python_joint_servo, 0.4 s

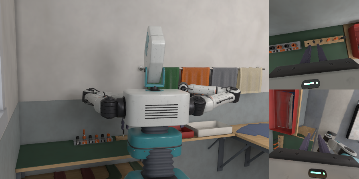R joints 113 72 -96 139 -82 93 -36, 327 -268 170, 14 -2 -99, -97 -22 -13, 34. L joints 93 20 -96 93 -110 82 -97, 553 66 99, 37 6 -93, 14 -99 0, 25. Torso joints 328. Base. Camera -1199 391 609, 97 -22 -13, -22 -98 2
right.servo_j([1.966, 1.262, -1.676, 2.419, -1.424, 1.618, -0.634])
right.gripper.move(0.034)
left.servo_j([1.617, 0.354, -1.672, 1.617, -1.913, 1.430, -1.697])
left.gripper.move(0.025)
torso.move(0.328)
base.move(0.000, 0.000, 0.000)

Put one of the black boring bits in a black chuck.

left.servo_j([1.580, 0.333, -1.692, 1.540, -1.940, 1.380, -1.735])
